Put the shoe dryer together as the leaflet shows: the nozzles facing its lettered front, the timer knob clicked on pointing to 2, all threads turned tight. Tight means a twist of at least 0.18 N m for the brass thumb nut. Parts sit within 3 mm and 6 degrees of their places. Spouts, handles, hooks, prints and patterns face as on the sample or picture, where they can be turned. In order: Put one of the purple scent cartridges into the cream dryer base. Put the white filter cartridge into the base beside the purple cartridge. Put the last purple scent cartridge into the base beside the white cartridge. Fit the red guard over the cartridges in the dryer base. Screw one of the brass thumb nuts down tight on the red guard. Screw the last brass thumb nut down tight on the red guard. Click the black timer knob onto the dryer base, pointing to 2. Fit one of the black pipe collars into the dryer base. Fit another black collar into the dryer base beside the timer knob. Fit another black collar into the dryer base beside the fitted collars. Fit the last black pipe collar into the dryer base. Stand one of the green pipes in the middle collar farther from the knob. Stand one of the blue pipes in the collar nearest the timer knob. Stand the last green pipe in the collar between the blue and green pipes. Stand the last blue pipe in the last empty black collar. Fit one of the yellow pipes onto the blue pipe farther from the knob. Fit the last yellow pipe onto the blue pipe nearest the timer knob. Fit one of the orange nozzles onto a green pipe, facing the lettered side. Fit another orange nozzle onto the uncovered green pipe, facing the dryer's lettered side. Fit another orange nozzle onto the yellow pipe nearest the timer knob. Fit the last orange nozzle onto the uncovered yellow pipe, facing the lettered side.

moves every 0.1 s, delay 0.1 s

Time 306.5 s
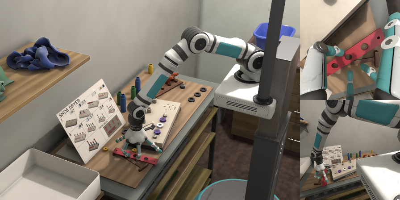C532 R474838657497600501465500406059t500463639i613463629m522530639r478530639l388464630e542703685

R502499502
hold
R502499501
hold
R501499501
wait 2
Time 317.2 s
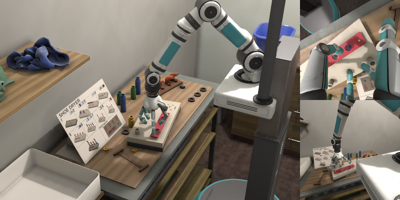C532 R495818694502600496405503530063t500460643i606466635m523532641r477532642l392465633e557675707

Rt500502498i506498494
Rl499500499
Rt500499500
hold
R501499500t500492504i497501503m504505504r496506503l503501503
Rt500477508i488504510m513518508r487518507l512504509
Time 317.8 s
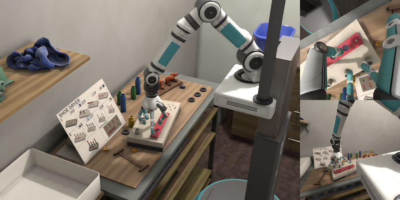C532 R495818693502600496405503530063t500461641i612464629m523532641r477532642l388463629e557675707

Rt500463507i479507515m523531507r479530507l521507515
Rt500462501i477507513m523532501r478530502l523507513
Ri484505509m517523497r483524498l516505509
Rt500486497l508503504
Rr496506498
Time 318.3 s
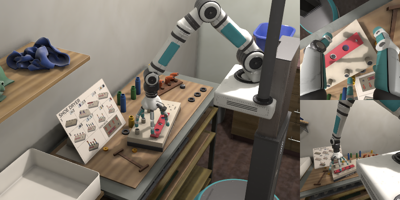C532 R495818693502600496405503530151t500416648i589471645m549568648r451567649l411471645e557675707

hold
Rt500502500i499501500m500499500r500500499l501500500
Rt500510500i496502500m498497500r502497500l505501500
R501497500t500512500i493502500m496494500r504494500l508502500
R501495500t500510500i491503500m494493500r505492500l509503500
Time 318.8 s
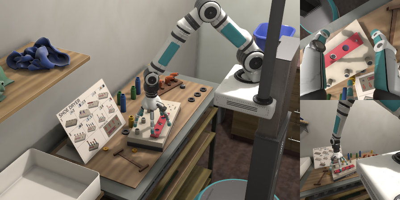C532 R495818693502600496405503530158t500414647i584473647m552571647r448572647l416473647e557675707

R501493499t500507500i490503500m494492500r506492500l509503500
R500493497t500505500i490503500m494492500r506492500l509503500
R498493496t500504499i490503499m494491499r506492499l510503499
R497494494t500504500i490503500m494491500r506491500l510504500
R497496492t500505500i490503500m494491500r506491500l510504500
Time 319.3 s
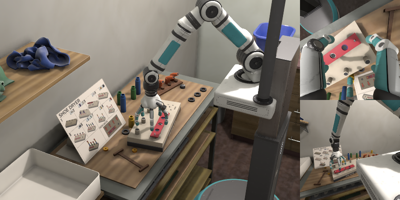C532 R494815692502600496405503530129t500427647i569478647m542558647r457559647l431477647e558674706

R495499489t500507500i490503500m493491500r506491500l510504500
R493500487t500508500i490503500m493491500r507491500l511503500
R493501486500498500500t500508500i489504500m493491500r507491500l511503500
R492502484500494500500t500508500i489504500m493491500r507491500l511503500
R491503483500489499500t500508500i489504500m493491500r507491500l511504500
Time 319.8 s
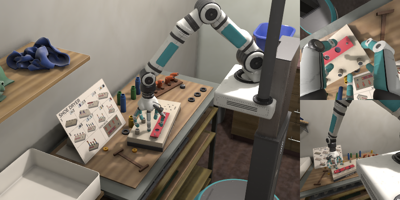C532 R490814685502600496404503529100t500438647i554482647m532545647r467545647l447483647e556677703

R490503483501486499500t500508500i489503500m493491500r507490500l511504500
R490503485501485499500t500509500i489503500m493490500r507490500l511504500
R490502486500484499500t500510500i489504500m493490500r507490500l511504500
R491503486500484499500t500511500i489504500m493490500r507491500l511504500
R493504487501484499500t500511500i489504500m493491500r507491500l511503500
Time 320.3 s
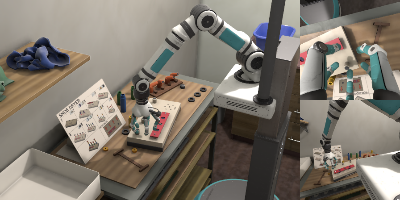C532 R484817676505600498400505503067t500451647i537488647m522531647r477531647l463488647e551683698

R494504486501484500500t500511500i488504500m493491500r507491500l512503500
R495504486500484500500t500511500i488504500r507490500l512503500
R495505487501484499500t500511499i494502499m497495499r503495499l506502499
R496506486501484499500t500511499i495501499m497496499r503496499l505502499
R497508486501485499500t500511500
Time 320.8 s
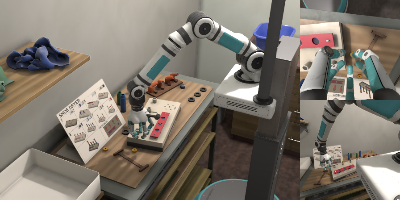C532 R479820669507600502404507473035t500469647i521493647m514519647r487518647l479493647e547689693

R497509488501485500500t500501499i494502498m497496498r503495498l505502498
R498510490501486500500t500499500i500501500m501500500r500500501l500500501
R498510492500488500500t500502501m500500501r500500501l499500501
R497511494500490500500t500502500i499500500m500499500r501499500l501500500
R498512497501492500500t500501500i501499501m500501501r500500499l499500500
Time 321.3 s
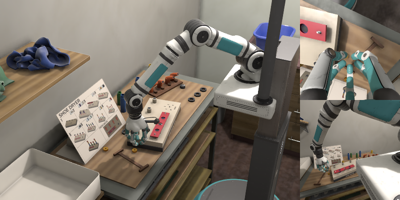C532 R477825662507600506415509448027t500476646i518495646m512516646r488516647l481494647e545696688

R499511498501494500500t500502500m500500501r500501500
R500510500500495500500t500503500i497501499m498498499r501498499l503501499
R499507502t500501500i501500500m500499500r499501501l500499500
R500506503t500501500i501500500l499500500
R500505502m501501500
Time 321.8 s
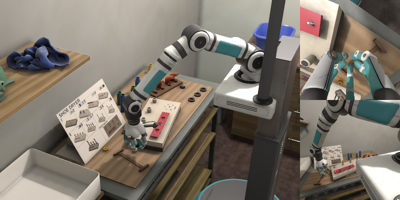C532 R476832661507599507421510439023t500480646i517494646m511515646r489515646l483494646e542702686

R500504501l499500500
R501502501
R501501501
hold
hold
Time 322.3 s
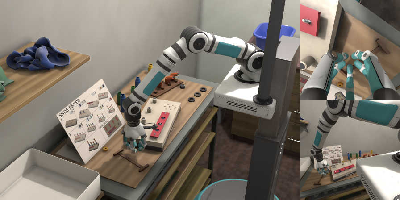C532 R475834662507599507421510439024t500480647i519494647m512516646r488516647l481494646e541703686

hold
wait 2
R500507504
R499514507
R499515507
R499510505
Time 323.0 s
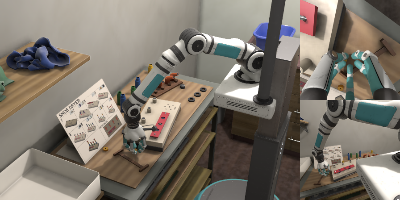C532 R474838664507599507421510439024t500480647i519494647m512516646r488516647l481494646e540706687

R501505503
hold
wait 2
R501500501
R501501501
R501503500
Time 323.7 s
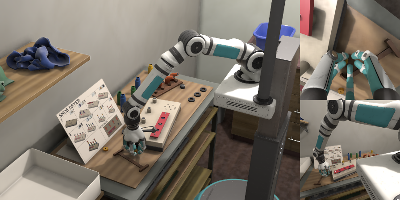C532 R474841665507599507421510439024t500480647i519494647m512516646r488516647l481494646e539708687

R501504500
R501499500
Rl498500502
R502499500
hold
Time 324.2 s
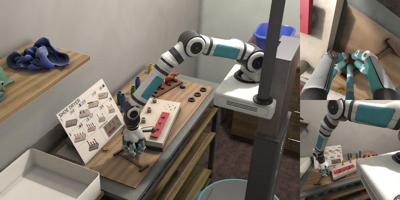C532 R474841665507599507421510439024t500480647i519494647m512516646r488516647l482493646e539708687

hold
hold
R504500496l498500501
R506500491
R509500485l499500501
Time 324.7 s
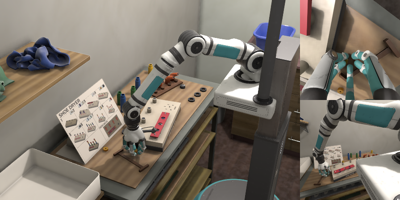C532 R474841663507600507421510439024t500480647i519494647m512516646r488516647l481494646e539708687

R510500482
R508499484l501500500
R506498489
R503495495
R501491500
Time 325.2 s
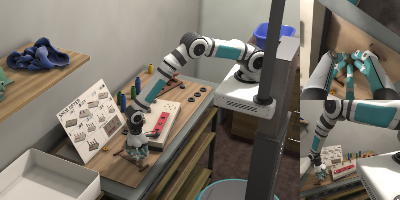C532 R478841655507599507421510439024t500480647i519494647m512516646r488516647l481494647e541708682

R501487502
R501485501
R501489501
hold
hold
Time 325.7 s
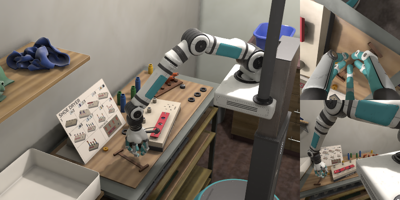C532 R478836656507599507421510439024t500480647i519494647m512516646r488516647l481494647e542704683

R501499500
R501499501
R498500509
R494502517
R493506519
R494509517
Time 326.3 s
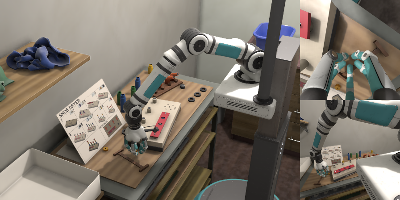C532 R476837661507599507421510439024t500480647i519494647m512516646r488516647l481494647e541705685

R497509511
R499507506
R500504503
R501502501
R502502500
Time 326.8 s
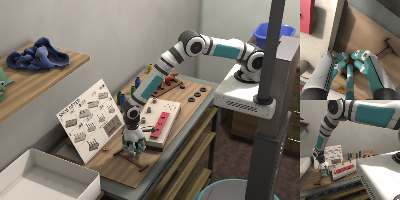C532 R474841665507599507421510439024t500480647i519494647m512516646r488516647l482494647e539708687

hold
hold
R503501498
R504501496l498499500
R506501493
R507501490
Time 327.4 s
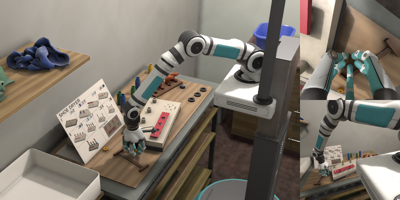C532 R474841664507599508421510439024t500480647i519494647m512516646r488516647l481494646e539708687

R507501489l499499501
R507499488l500500501
R507498489
R505498490
R504499493
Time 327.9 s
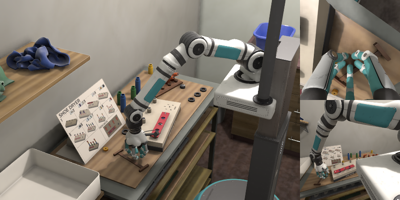C532 R477841657507599507421510439024t500480647i519494647m512516646r488516647l480493647e540708683

R504499496
R502496499
R501493501
R501488502
R501483501
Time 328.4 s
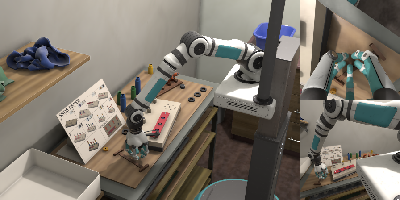C532 R478840656507599507421510439024t500480647i519494647m512516646r488516647l481494647e541707683

R501487500
hold
hold
hold
R501497501t500498500i501499500m501501500r499501500l499500500
R501496501t500495500i505498500m503504500r497504500l495499500
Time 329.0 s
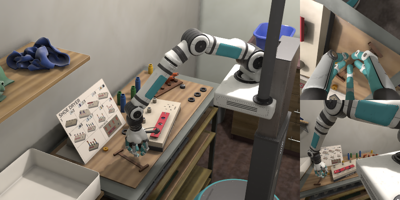C532 R478836656507599507421510439024t500480647i519494647m512516646r488516647l481494647e542705683

R501496501t500492500i508497500m505507500r495507500l492498500
R501496500t500490500i510497500m506509500r494509500l490497500
R500496500499500500500t500489500i511497500m507510500r493509500l489496500
R500496501t500489500i511496500m507510500r493509500l489496500
R501497502499500501500t500489500i511496500m507510500r493509500l489496500
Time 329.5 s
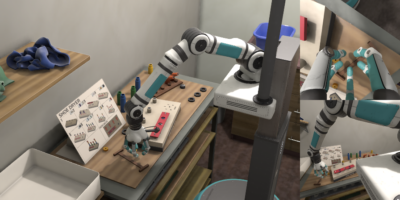C532 R477834656507600507421510439046t500468647i529491647m518525646r482525647l471491647e542704683

R501497501t500489500i511496500m507509500r493510500l489496500
R501496500498501500500t500489500i512496500m507509500r493510500l489496500
R501496500t500489500i512496500m507509500r493510500l489496500
R500497501499500500500t500489500i511497500m507510500r493509500l489497500
R500497501499500500500t500489500i511497500m507510500r493509500l488497500
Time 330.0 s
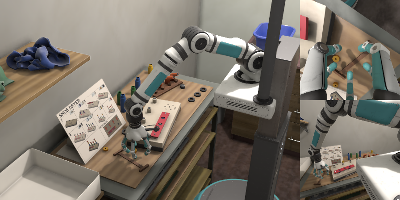C532 R477833656507600504421508440082t500451647i546485647m529539646r471539647l454485647e543702684

R500497501498501500500t500489500i511497500m507510500r493510500l488496500
R500497502498501501500t500489500i511496500m507509500r493510500l489496500
R500497502498500501500t500489500i511496500m506509500r493510500l489496500
R500498501498500500500t500491500i510497500m505508500r494508500l491497500
R500498501498501500500
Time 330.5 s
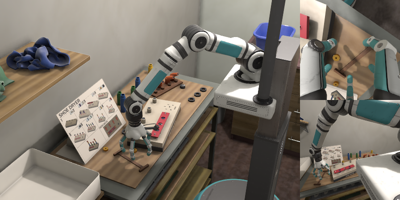C532 R476832656506600501420505440117t500433647i563480647m539553647r461554647l437479647e543701686

R500498501498501500500
R500498501m501501500
R500499501498500501500
hold
R500499501498501500500
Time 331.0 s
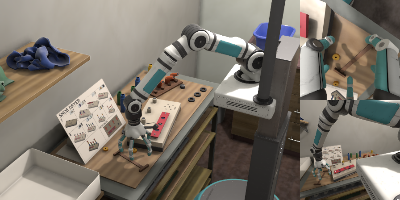C532 R475832657506600498420503440129t500428647i569478647m542558647r457558647l432478647e542701687

R500500501498501500500
R500500502498500500500
R501500501498500500500
R501500501
R500500501499501500500
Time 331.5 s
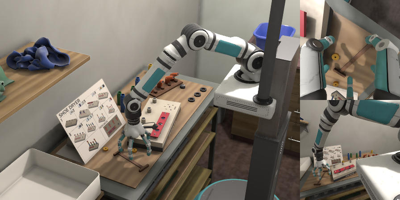C532 R475832657506600494419501441129t500428647i569478647m542558647r457559647l432478647e542701688

R500500501498501500500
R500501501
R501501501499500501500
R501501501499500501500
R501500501
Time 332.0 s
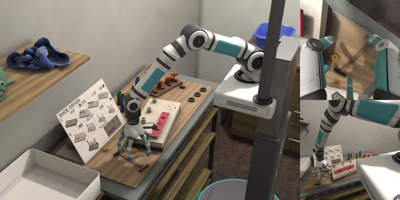C532 R474833657505600492419499442129t500428647i569478647m542558647r457559647l432478647e541701689

R500501501499500500500
R500501500
R501501500
R502501500
hold
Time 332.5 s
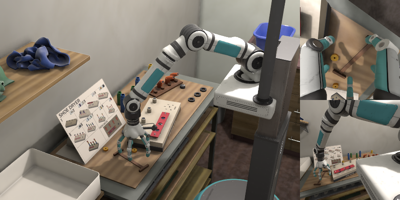C532 R474835657505599491419499442129t500428647i569478647m542558647r457559647l432478647e541702689

hold
hold
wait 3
R501505501
R501511501499501500500
R501513500
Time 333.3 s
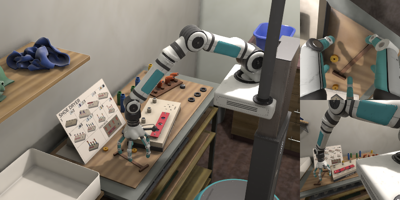C532 R474837657505599490419499442129t500428647i569478647m542558647r457559647l432478647e540703689

R501510500
R502505499
R504502498
R507500495
R510499492
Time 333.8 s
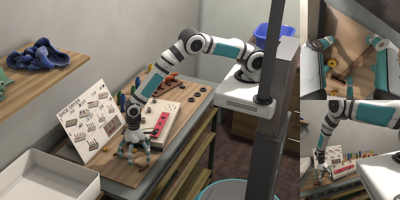C532 R475841656505599490418498443129t500428647i569478647m542558647r457559647l431478647e539706688

R512498490
R513499490
R512499490
R510498491
R507494495
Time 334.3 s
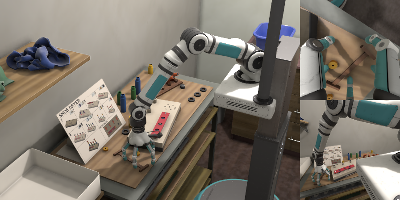C532 R480841651505599490418498442129t500428647i569478647m542558647r457559647l431478647e541704685

R503490499
R501486501
R500484502
R500489502
hold
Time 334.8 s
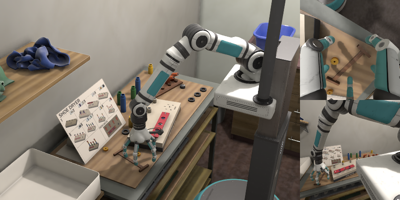C532 R481835650505599490418498443129t500428647i569478647m542558647r457559647l431478647e543700685

hold
R501498500
R501498500
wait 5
R501498501t500504500i497501500m498497500r501499500l502501500
R501497502t500508500i494502500m496494500r503496500l506502500
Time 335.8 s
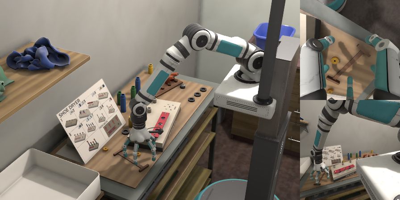C532 R481835650505599490418498443129t500428647i569478647m542558647r457559647l431478647e544700685

R501497502501500501500t500510500i491503500m494492500r505493500l509503500
R500497503t500509500i490503500m494491500r506492500l510503500
R500496503i489503500m493491500r506492500l510503500
R500496504501499500500t500504500i489503500m493491500r506491500l511503500
R500497505t500504500i489503500m493491500r507491500l511504500
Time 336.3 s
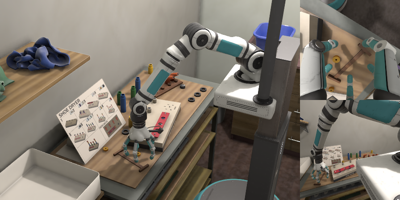C532 R481834651504599491418498443105t500440647i557481647m535548647r463550647l442481647e544699686

R499498505501500501500t500506500i489504500m493491500r507491500l511504500
R499498505501500501500t500507500i489504500m493490500r507491500l511504500
R500497506502500501500t500509500i489504500m493490500r507491500l511504500
R500498506t500510500i489504500m493490500r507491500l511504500
R499498506501500501500t500511500i489504500m493491500r507490500l511503500
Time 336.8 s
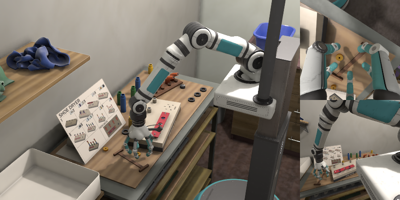C532 R480833654504600493419499442076t500449647i541487647m524534647r473537647l459487647e544698687

R499498507501499501500t500511500i489503500m496494500r507490500l511503500
R499498506502499501500t500511500i494502500m497495500r504495500l506502500
R499499506502500501500t500511500i495501500m498496500r504495500l505502500
R500500506502500501500t500502499i496501498m498497499r503496498l504501498
R500500506t500504498i491503497m494493497r506491497l509503497
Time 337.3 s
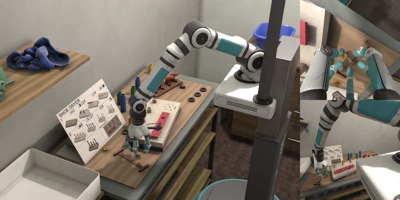C532 R478833657502600496419499441047t500467647i528491647m518524647r482525647l472491647e544698687

R499499506501500501500t500503500i499500500m499500500r501499500l501500500
R499499506t500502500i499500500m499499500r501499500l501500500
R500500505501499501500t500504499i496501498m497496498r503496498l504501498
R500501504t500501501i503499501m502502501r498502501l497499501
R500501504501500501500t500501501r498503501
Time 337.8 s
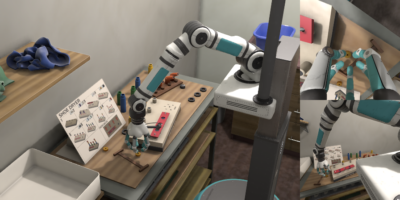C532 R477833660501600498420500441036t500471646i523492645m514520645r486520646l477492645e544697688

R500500504
R500500503501500500500
R500501502
R501501502
hold
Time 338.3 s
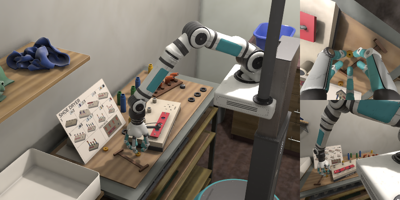C532 R477834662500600500420500441040t500472647i526491647m517523647r484523647l473491647e543698688

hold
R501499500
hold
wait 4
R502508500t500504500i497501500m498497500r502497500l504501500
R502518500500500501500t500505500i495502500m497496500r503496500l505502500
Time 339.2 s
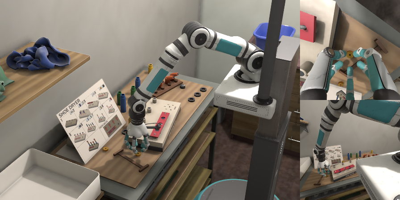C532 R477835662500600500420500441040t500472647i527491647m517523647r484523647l473491647e543698688

R501519500t500505500i495502500m497496500r503496500l505502500
R501515501t500505500i495502500m497495500r503496500l506502500
R501509501t500505500i495502500m497495500r503496500l506502500
Rt500505500i495502500m497495500r503496500l506502500
R502499500t500505500i494502500m496495500r503495500l506502500
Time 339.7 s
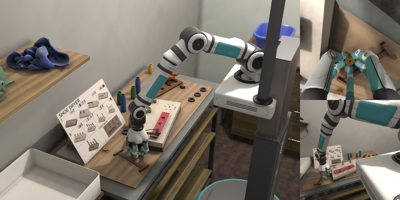C532 R477844662500600500420500441026t500479647i520494647m513517647r488517647l480494647e540704687

Rt500500499i496501499m499499499r500499499l504501499
Rt500504497i494502496m496494496r504495496l506502496
Rt500508495i489503493m493490493r507490493l511504493
R501498501t500511495i486504492m491487492r509488492l515505491
R501491501
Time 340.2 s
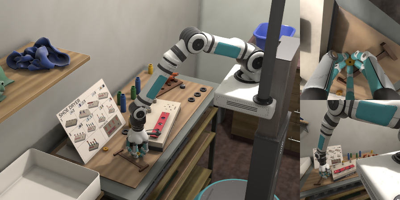C532 R477844662500600500420500441022t500481646i517494647m511515647r489516646l483495647e540704687

R502483501500499500500i487505493
R507471505500496500500r507488493
R511461510500491500500l514504492
R517462515500479500500
R521470518500466500500
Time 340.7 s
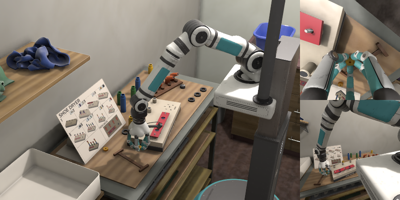C532 R479832664499600500424500435021t500482646i517494646m511515647r489516646l483495647e545694690

R522476519500460500500
R521479518501459500500
R522480519501459500500
R522482519500462499500
R520489517500470499500
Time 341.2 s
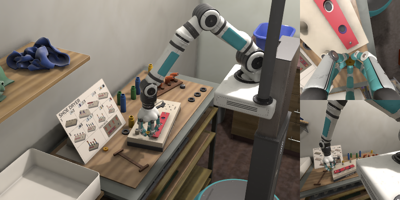C532 R491819674499600500486500401021t500482646i517494646m511515647r489515646l484495647e555679696

R516498514500479500500
R510507509501489500500
R506512504
R503509501
R502503501
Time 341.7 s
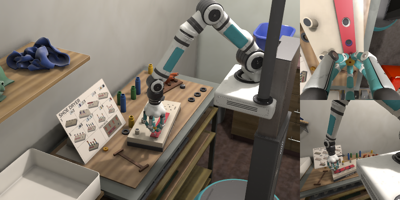C532 R498819680500600500520500402021t500482646i517494646m511515647r489515646l484495647e558676699

hold
hold
R501499500i488506493m493488492r506488493
hold
hold
